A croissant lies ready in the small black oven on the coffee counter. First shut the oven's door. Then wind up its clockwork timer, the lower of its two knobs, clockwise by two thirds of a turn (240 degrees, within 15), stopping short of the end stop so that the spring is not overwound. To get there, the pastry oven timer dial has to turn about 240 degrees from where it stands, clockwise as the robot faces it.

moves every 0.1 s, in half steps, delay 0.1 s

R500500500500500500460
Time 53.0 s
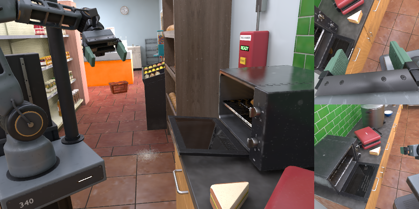C517 R460519437546562436416507446094e379484407

R503506497506502498460
R508516494516506497460
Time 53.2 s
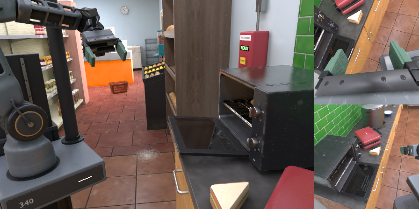C517 R461519437546562437416507446094e379484407

R512528490529510494460
R518538488539514491460
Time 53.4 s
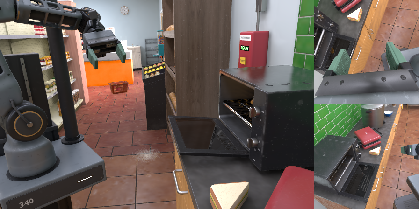C517 R462522436545566440415512449077e378484407

R521542485545518489460
R521544485546520490460
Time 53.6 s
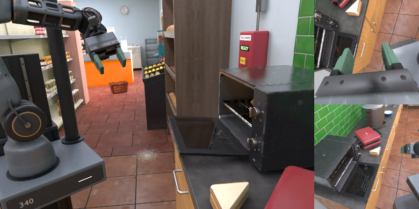C517 R464526435544574449412523457059e376485407

R521544485549520491460
R523546487549522491460
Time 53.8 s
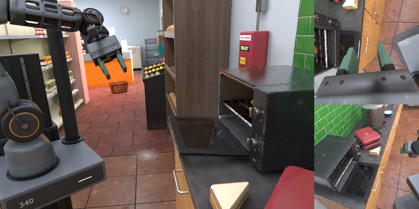C517 R467531433543581459411533469041e374485408

R521544488548524492464
R521544488548524492500
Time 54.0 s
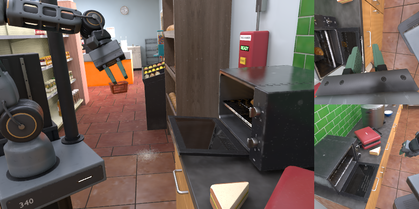C517 R469536431543586471410540484023e371486410

R521544488548526492500
R520544486549528494500
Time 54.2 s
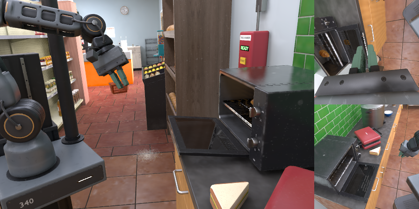C517 R472541430543589483410544500005e370486413

R523546487550530495500
R523546487549532496500
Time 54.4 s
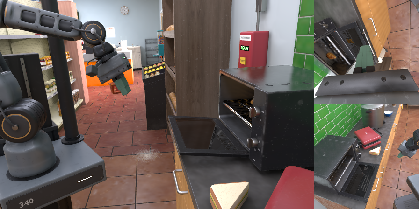C517 R474546429544590496412544519000e370485416

R521546488550532498500
R520546489551534499500
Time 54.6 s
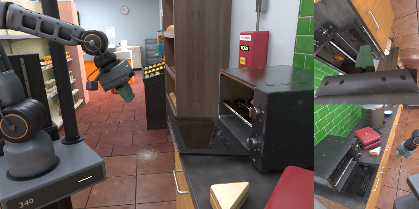C517 R477551427544589507416539537000e372485419

R520546489550536501500
R521546491548536502500
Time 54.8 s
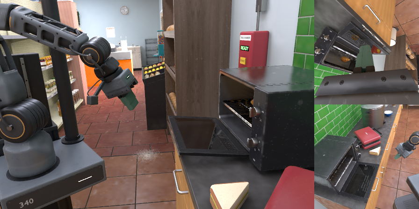C517 R479557426546587519422530555000e375484421

R521544491549536504500
R520542489551536505500
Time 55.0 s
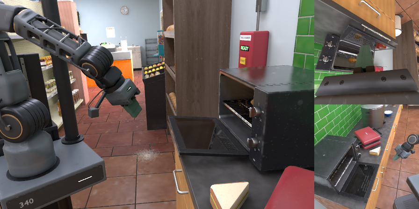C517 R481562425548583528430517569000e380483422

R518544490551536505500
R519546492551536505500
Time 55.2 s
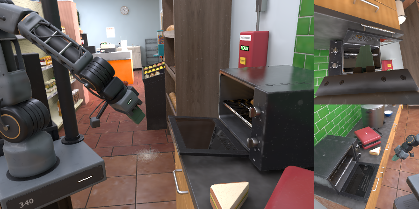C517 R483566424551578537440501580000e387482421

R521546494552536507500
R521546494555536507500
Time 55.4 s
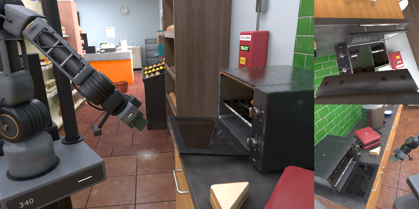C517 R486572423554572544452484586000e394482420

R521544494553536505500
R519544495553536505500
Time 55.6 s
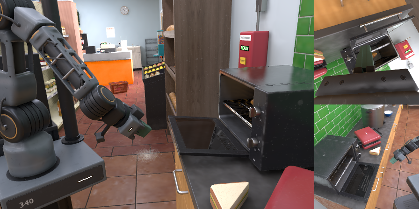C517 R488577422559563551464464586000e402483417

R517542496553536505500
R519542495552534504500
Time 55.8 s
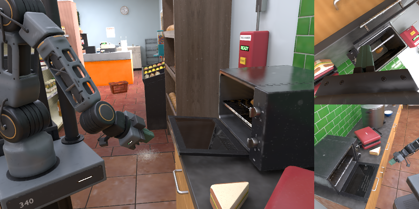C517 R490582422564554554476447581000e410485413

R517540496551534502500
R516538497551534502500
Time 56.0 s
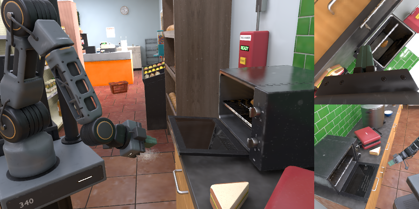C517 R492586421570544555487431571000e419488409

R517536499550532501500
R516534500547532500500
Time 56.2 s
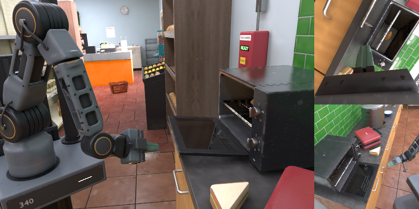C517 R494591421577534554496418558000e427492405

R515530503546534499500
R512526505546534499500
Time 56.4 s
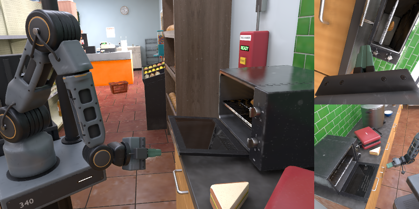C517 R496594421583525549503409542000e435497403

R512524505541534500500
R512522505537534498500
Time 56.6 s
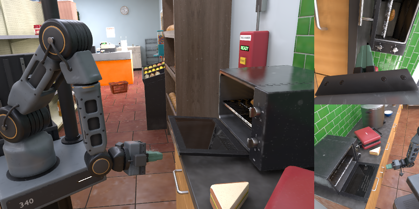C517 R497597421589517542507404525000e442503402

R509518505530530496500
R508512504522522498500
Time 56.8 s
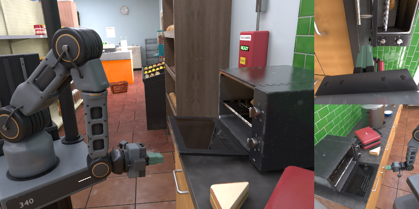C517 R498600422594512532509401511000e448508405

R504506502513514500500
hold
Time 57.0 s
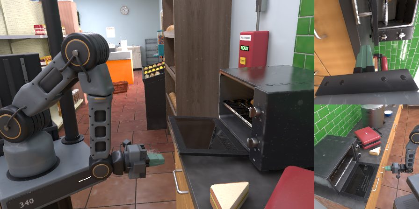C517 R499601423596509526509400504000e451511408

hold
R504500502
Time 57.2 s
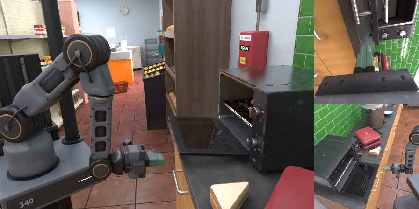C517 R499601423596509525509400502000e452511409

R521500506
R539502510500498500500
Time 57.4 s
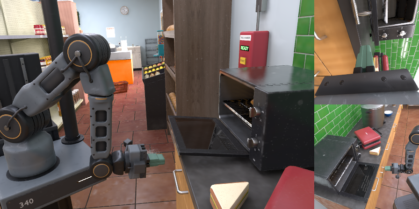C517 R500601423596509525509400503000e452511409

R554504513
R561504512500498500500
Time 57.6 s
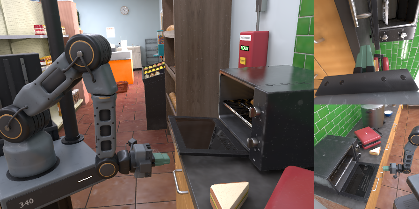C517 R505601424596509526509400502000e453512411

R557502510
R549498504
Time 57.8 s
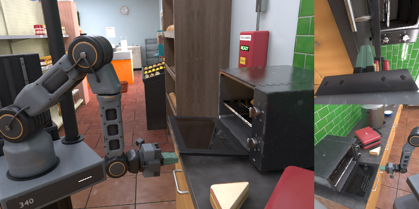C517 R512601426596509526508400503000e454513413

R530482502
R513462500
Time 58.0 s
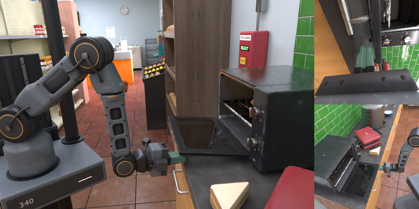C517 R517601426596509526508400503000e454513413

R510446500502500499500
R514434499502502499500
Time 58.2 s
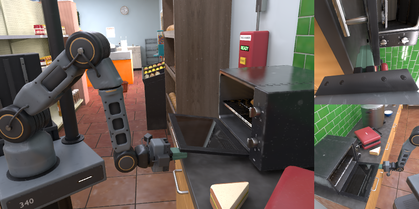C517 R518596426596509526509400502000e452510414

R526422500
R537412501499502498500
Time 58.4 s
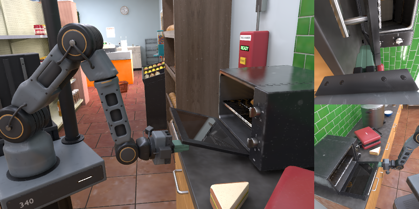C517 R520588426596509526508400502000e447505415

R548412502500502497500
R558414502500504497500
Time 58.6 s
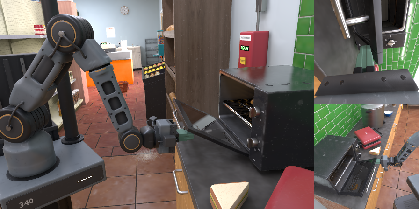C517 R525579426596508525508400502000e441499416

R567422502
R575428503499502498500
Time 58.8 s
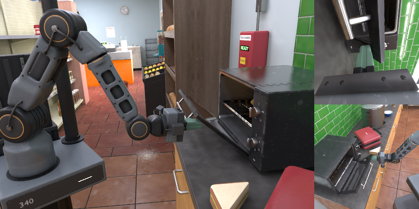C517 R531569427597507524507400502000e436496417

R582438503500504497500
R588446503
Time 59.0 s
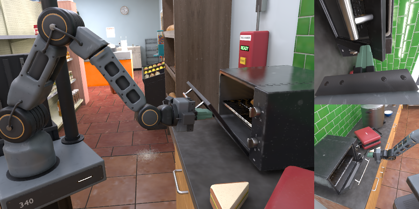C517 R540562427597507523507400502000e435495418

R588460503
R582470503499502498500
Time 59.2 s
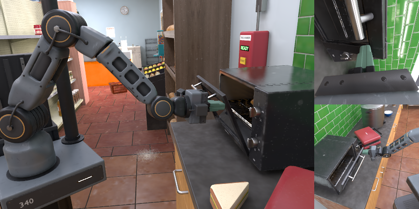C517 R550556428597506522506400501000e437496418

R569482503
R557490503502502499500
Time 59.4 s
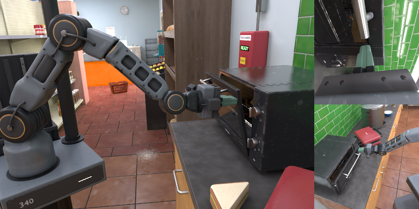C517 R558553428598506521506400501000e441499418

R542498501
R534500501
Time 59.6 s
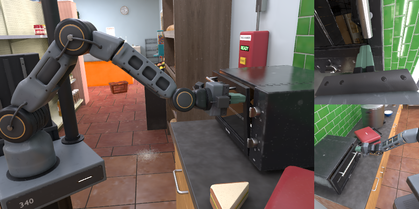C517 R564552429598505521505400501000e444502419

R526500500499502498500
R521500501
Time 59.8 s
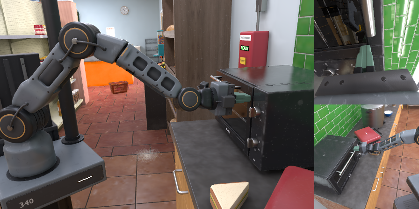C517 R568552429598505521505400501000e446504419

hold
R516502500
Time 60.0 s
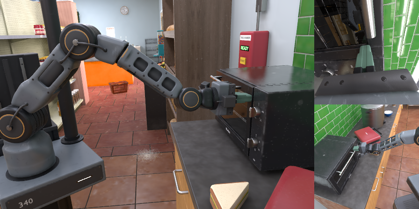C517 R568552429598505519505400501000e447505419

hold
hold
